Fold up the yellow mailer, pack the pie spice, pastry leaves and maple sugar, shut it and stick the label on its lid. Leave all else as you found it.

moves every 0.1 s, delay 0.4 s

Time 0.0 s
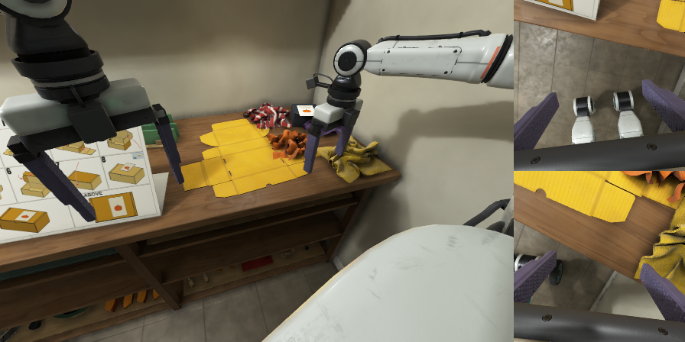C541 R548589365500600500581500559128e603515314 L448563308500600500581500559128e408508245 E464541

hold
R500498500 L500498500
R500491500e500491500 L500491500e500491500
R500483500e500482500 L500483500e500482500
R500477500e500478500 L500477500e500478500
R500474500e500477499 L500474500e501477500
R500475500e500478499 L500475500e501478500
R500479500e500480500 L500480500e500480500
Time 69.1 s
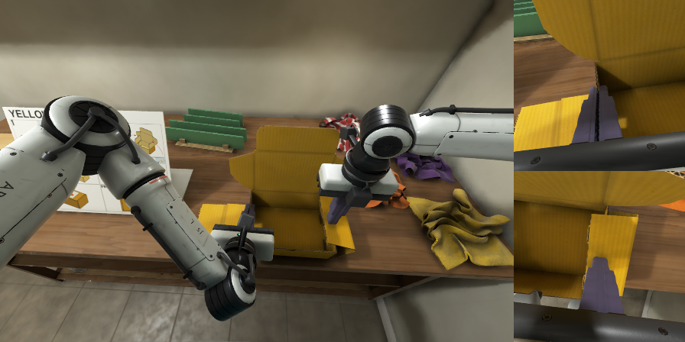C549 R545613309500600500600500491000e614532282 L494622323507552585600500491002e441543304 E500549

hold
hold
R506498500500500500500
R510481499500500503500
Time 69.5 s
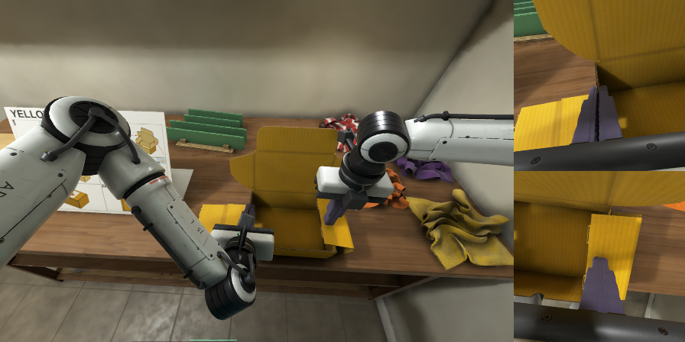C549 R544615310499600501600501491000e614534283 L494622324508552585600500491002e441543304 E500549

R522469498501500511500
R537470497502500517540
R546489496502500521540
R548509496502500521540
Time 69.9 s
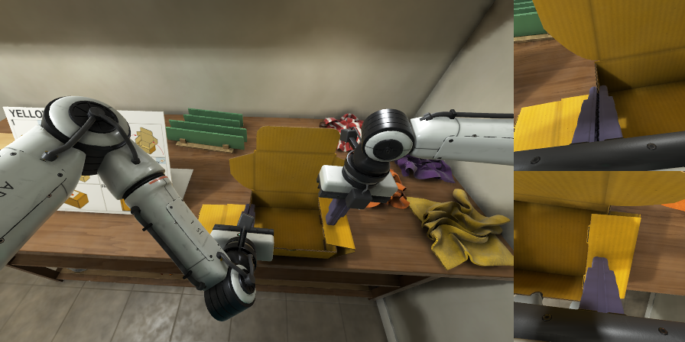C549 R545613309497600500600503491000e615533281 L494622323507552585600500491002e441543304 E500549

R547525496502500519540 L500501501
R543533496502500517535
R537532497501500515500
R531526498501500512500
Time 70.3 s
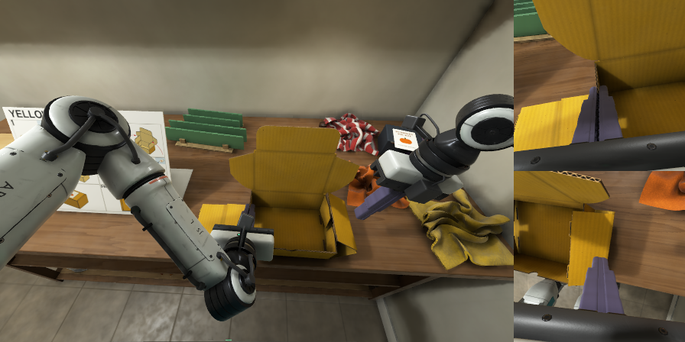C549 R561605307471596502595529492006e631534256 L494622323507552585600500491002e441543304 E500549

R518515499501500506500
R506505500
hold
hold
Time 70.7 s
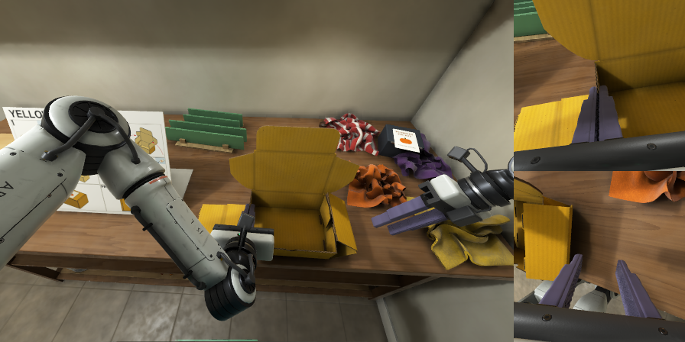C549 R579618306447585504585553492051e637538235 L494622323507553585600500491002e441543304 E500549

hold
R488501505501499504500 L500501500503500500500
R475502509501498507500 L500502499505500500500
R467499508500498505500e499500518 L500503499506500499500
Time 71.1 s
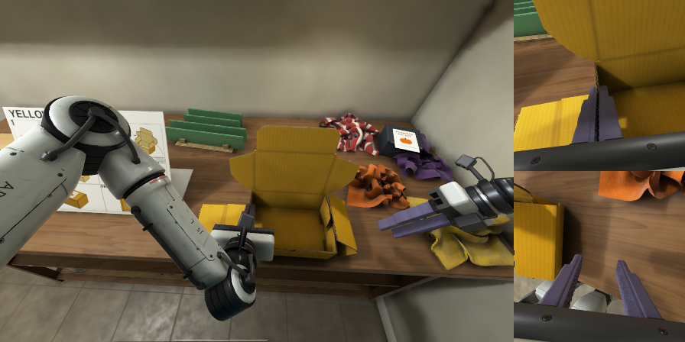C549 R582620306445583505583556492051e637538234 L494622323508553585600500491002e441543304 E500549

R464495505 L500504498506500499500e504515498
R462494503
R462497502
R465498503 L500505498
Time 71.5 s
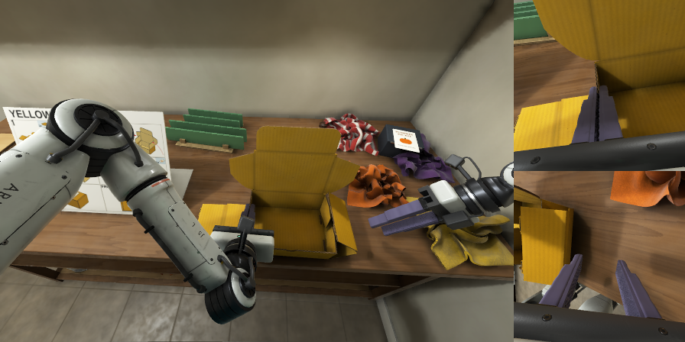C549 R575621308440580504579561494051e636539237 L494622323508550586600500491002e441544304 E500549

R468499503
R471498502
R474496502
R476495502
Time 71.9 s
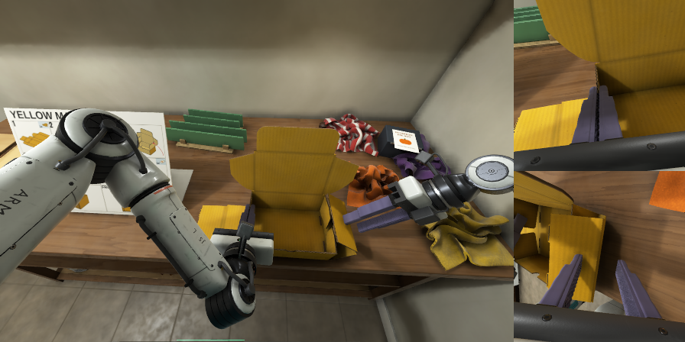C549 R559619309439579504579561495051e635539244 L494622323508547588600500491002e442547303 E500549

R479496502500500498500e494497517
R486500501499500491500e492492522
R493504500499500485490
R497507500499500482500
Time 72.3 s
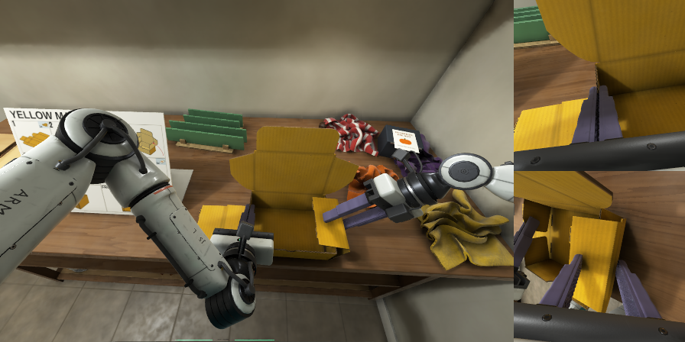C549 R547618310439579504579561494052e633540252 L494622323508547588600500491002e442547303 E500549

R498509500498500481482
R500511500498500481500
R503514500499500481500
R502517500499500482500
